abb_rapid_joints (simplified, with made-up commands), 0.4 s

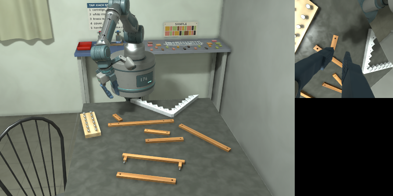R joints 49 47 75 12 71 -53, 471 -427 909, 0 30 -95, 1 95 30, 26. Torso joints 144. Base. Camera 1644 -1106 1584, -71 53 -46, 60 80 0
MoveAbsJ [48.7,47.4,74.9,11.9,71.0,-53.3], v10, fine, tool0;
g_MoveTo 26.4;
Set_torso [144.1];
Set_base [0.0,0.0,0.0];

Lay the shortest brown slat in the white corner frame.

MoveAbsJ [48.7,47.2,74.7,11.9,71.3,-53.3], v150, fine, tool0;
Set_torso [100.1];
